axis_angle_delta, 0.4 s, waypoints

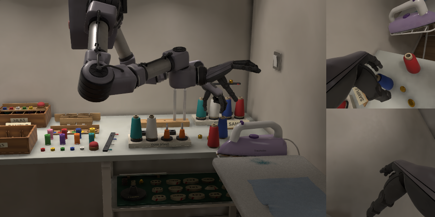R 506 -353 418, 80 -19 -57, 58 4 81, 96, tips 15 -12 123, 26 105 124, 5 106 125, -16 106 122, -40 102 103. L 553 285 155, 0 0 -100, -87 50 0, 68, tips 15 -5 124, 24 -88 125, 5 -88 125, -11 -40 66, -27 -38 59. Base. Camera 85 -1675 704, 11 96 -26, 99 -11 1

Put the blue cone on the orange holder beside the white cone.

right position: 0.0 0.0 0.1; rotation: 0.86 0.30 0.42 0.1; thumb: 0.0 0.0 0.0; index: 0.0 0.0 0.0; ring: 0.0 0.0 0.0
left position: 5.1 1.0 -1.4; rotation: 0.13 0.22 0.97 0.4; gripper: 6.8; thumb: 0.0 0.1 0.0; index: 0.0 0.0 0.0; middle: 0.0 0.0 0.0; ring: 0.0 0.0 -0.1; little: 0.0 0.0 0.0
base: 0.0 0.0 0.0
